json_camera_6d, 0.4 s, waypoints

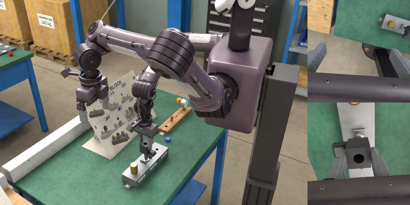R -37 188 1414, 2 84 54, -83 -29 48, 38. L -189 41 1045, 2 84 54, 41 -50 76, 110. Base. Camera 1064, -2 -84 -54
{"right": {"position": [-0.037, 0.188, 1.414], "rotation": [-0.561, 0.460, -0.688, -0.827, -0.291, 0.481], "gripper": 0.038}, "left": {"position": [-0.189, 0.041, 1.045], "rotation": [-0.910, -0.208, 0.359, 0.414, -0.499, 0.762], "gripper": 0.110}, "base": [0.000, 0.000, 0.000]}

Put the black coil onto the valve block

{"right": {"position": [-0.037, 0.195, 1.418], "rotation": [-0.558, 0.457, -0.693, -0.829, -0.290, 0.478], "gripper": 0.029}, "left": {"position": [-0.189, 0.041, 1.045], "rotation": [-0.910, -0.208, 0.359, 0.414, -0.497, 0.762], "gripper": 0.110}, "base": [0.000, 0.000, 0.000]}
